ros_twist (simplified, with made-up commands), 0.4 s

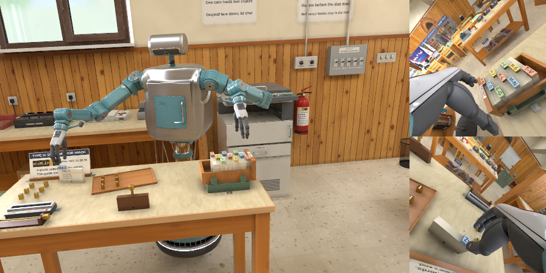R 636 -347 127, 0 0 -100, 98 22 1, 35, tips 15 22 124, 21 72 125, 4 72 126. L 345 470 220, 0 0 -100, -85 -52 0, 96, tips 15 12 123, 21 -106 124, 4 -106 125. Base. Camera 1681 792 631, -89 -34 -30, -34 94 -5

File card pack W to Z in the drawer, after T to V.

right_twist: {linear: {x: 0.000, y: -0.016, z: -0.080}, angular: {x: 0.00, y: 0.00, z: -0.02}}
right_gripper: {position: 0.023}
right_thumb: {thumb_x: 0.002, thumb_y: 0.018, thumb_z: -0.003}
right_index: {index_x: 0.000, index_y: -0.009, index_z: -0.001}
right_middle: {middle_x: 0.000, middle_y: -0.009, middle_z: -0.002}
left_twist: {linear: {x: 0.000, y: 0.000, z: 0.000}, angular: {x: 0.00, y: 0.00, z: 0.00}}
left_gripper: {position: 0.096}
left_thumb: {thumb_x: 0.000, thumb_y: 0.000, thumb_z: 0.000}
left_index: {index_x: 0.000, index_y: 0.000, index_z: 0.000}
left_middle: {middle_x: 0.000, middle_y: 0.000, middle_z: 0.000}
cmd_vel: {linear: {x: 0.001, y: -0.001}, angular: {z: -0.001}}
